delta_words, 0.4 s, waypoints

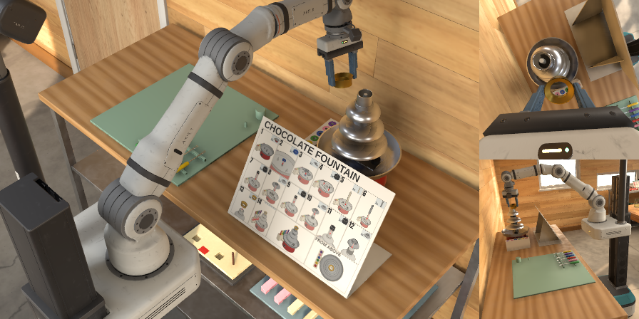R 239 1048 1425, 12 97 -22, -89 1 -46, 57. Base. Camera 1384, -2 68 73, 100 3 0

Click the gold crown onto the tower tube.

R right 50 up 6 near 29 tipnear 1 tipright 1 close 6
